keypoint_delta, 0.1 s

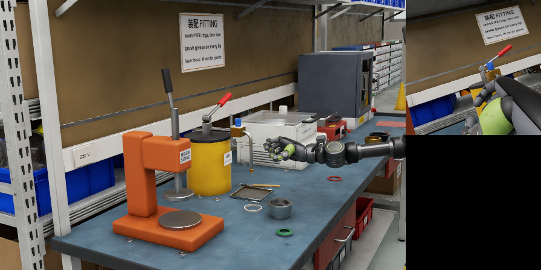R 192 381 1459, -93 30 -22, -33 -38 87, 12, tips 19 30 98, 21 68 98, 7 50 71, -12 46 63, -25 44 58. Camera 1426, -1 21 98, 100 4 0

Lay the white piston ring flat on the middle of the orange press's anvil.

R491521512512527503510527491t500501498i500497498m500500499r500500500l500500500
